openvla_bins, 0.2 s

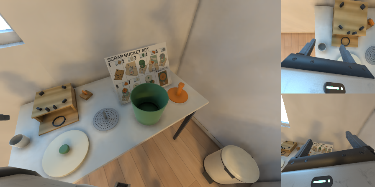R 230 -249 81, -45 -62 64, 79 -61 -4, 110. L -572 104 411, -19 21 96, 95 -19 23, 80. Base. Head 9 49. Camera 580, 0 -66 -75

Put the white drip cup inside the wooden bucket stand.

128 128 128 128 128 128 255 121 151 141 117 118 104 185 128 128 128 128 128
